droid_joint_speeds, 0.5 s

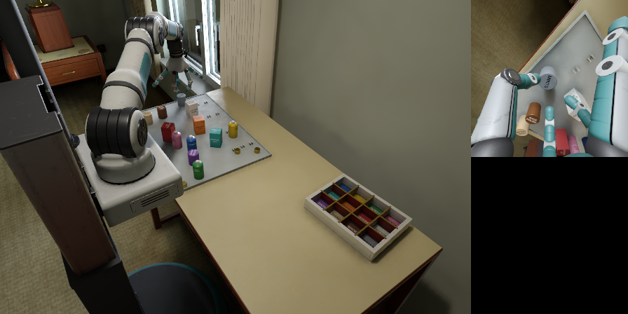R joints -55 66 46 0 68 156, 483 595 107, 0 -1 -100, -20 -98 1, 58, tips 0 -37 146, 113 -37 129, 22 30 147, -22 30 147, -113 -36 129. Torso joints 718. Base. Camera -44 -661 799, 43 64 -64, 83 -55 0

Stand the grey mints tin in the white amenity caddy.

[-0.01, 0.05, -0.06, 0.00, 0.01, 0.01, 0.63, 0.000, 0.000, 0.000, 0.000, 0.000, 0.000, 0.000, 0.000, 0.000, 0.000, 0.000, 0.000, 0.000, 0.000, 0.000, 0.000, 0.000, 0.000, 0.000]
